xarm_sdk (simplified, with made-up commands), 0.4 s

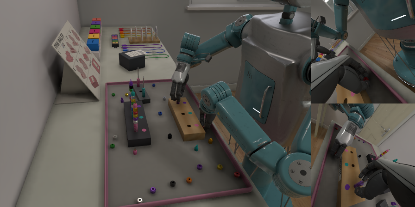R 435 -78 74, 0 1 -100, 64 77 1, 27, tips 15 26 124, 24 68 125, 6 68 125. L 368 65 22, 0 0 -100, 18 98 0, 8, tips 15 -35 123, 23 -57 125, 6 -59 125. Base. Camera 686 693 547, -17 -83 -54, -98 18 3
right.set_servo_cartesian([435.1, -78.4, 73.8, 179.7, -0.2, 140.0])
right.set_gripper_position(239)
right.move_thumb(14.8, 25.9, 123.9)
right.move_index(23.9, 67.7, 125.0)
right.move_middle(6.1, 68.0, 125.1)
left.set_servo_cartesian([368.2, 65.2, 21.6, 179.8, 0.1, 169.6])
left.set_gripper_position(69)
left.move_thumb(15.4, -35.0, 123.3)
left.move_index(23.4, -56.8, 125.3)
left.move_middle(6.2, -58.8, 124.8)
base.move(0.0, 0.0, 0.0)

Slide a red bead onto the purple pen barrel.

right.set_servo_cartesian([435.3, -78.6, 107.6, 179.7, -0.2, 138.9])
right.set_gripper_position(237)
right.move_thumb(14.7, 26.1, 123.9)
right.move_index(23.9, 67.0, 125.0)
right.move_middle(6.0, 67.4, 125.0)
left.set_gripper_position(0)
left.move_thumb(16.5, -44.1, 120.6)
left.move_index(22.4, -50.8, 123.3)
left.move_middle(6.2, -55.3, 123.5)
